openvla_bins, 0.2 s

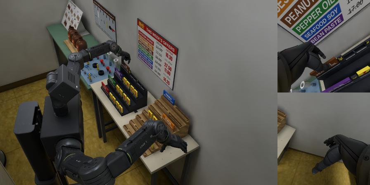R 152 253 1121, -1 74 67, 98 -12 14, 81, tips 13 -10 103, 18 89 104, 3 90 105, -11 90 102, -24 88 86. L -93 -221 1890, 7 79 61, -85 37 -38, 11, tips 13 -23 105, 13 -56 105, 5 -37 62, -9 -34 56, -18 -33 50. Base. Camera 1344, 0 -74 -67

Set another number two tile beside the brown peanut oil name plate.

128 128 128 128 128 128 255 128 128 128 128 128 128 128 128 128 128 128 128 128 128 128 137 157 105 128 128 130 34 128 128 128 128 128 128 128 128 128 128 128 128 128 128 128 128 128 128
